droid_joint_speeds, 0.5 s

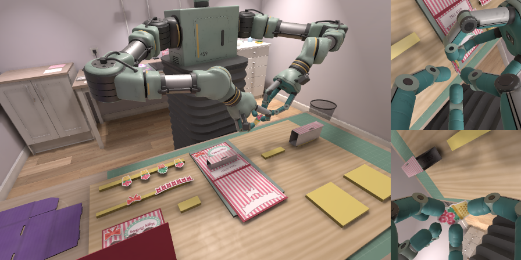R joints 78 44 -93 119 -105 46 32, 427 -20 120, 4 71 -71, -88 -30 -36, 30, tips 0 -23 132, 21 12 132, -19 11 132. L joints 80 42 -89 116 -95 55 -42, 428 14 155, -4 -70 -71, -4 -71 71, 16, tips 0 16 146, 14 -8 147, -14 -8 147. Torso joints 382. Base. Camera 850 -472 459, -76 37 -53, 47 88 -6

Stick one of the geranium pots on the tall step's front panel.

[-0.01, 0.01, 0.00, 0.00, 0.01, 0.00, -0.01, 0.81, 0.000, 0.000, 0.000, 0.000, 0.000, 0.000, 0.000, 0.000, 0.000, 0.00, 0.00, 0.00, 0.00, 0.00, 0.00, 0.00, 0.89, 0.000, 0.000, 0.000, 0.000, 0.000, 0.000, 0.000, 0.000, 0.000, 0.000, 0.000, 0.000, 0.000]
